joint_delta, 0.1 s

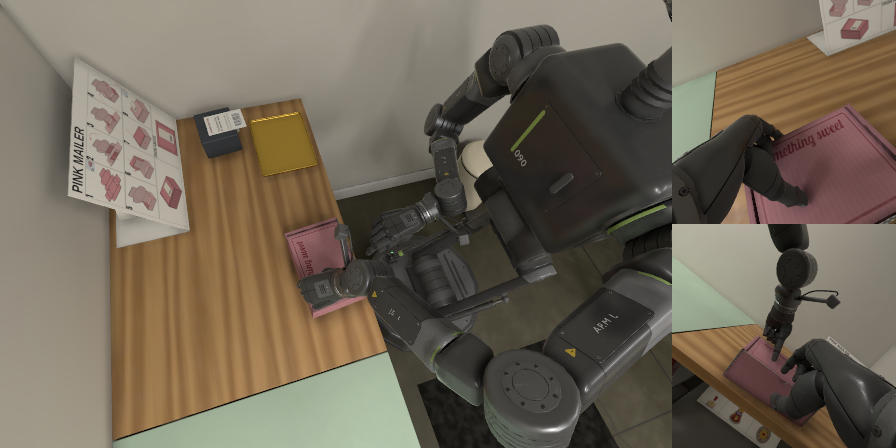R joints -1 23 -60 127 -50 -63 62, 335 -19 896, 57 10 -82, 80 14 58, 19, tips 15 23 124, 15 71 125, 7 43 74, -10 40 66, -21 39 59. L joints 91 20 -123 93 50 -39 110, 497 8 875, -13 -34 -93, -99 -4 16, 61, tips 16 7 124, 15 -94 127, 6 -44 67, -10 -41 60, -22 -41 54. Torso joints 361. Base. Camera 561 227 1665, -17 -40 -90, -96 29 6

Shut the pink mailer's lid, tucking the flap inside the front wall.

R483571534532478541552495t500502500i500497500m500500500r500500500l500500500 L547501497502595501458497t498495500i500492498m500500507r500501506l501502505 T496 B500500500
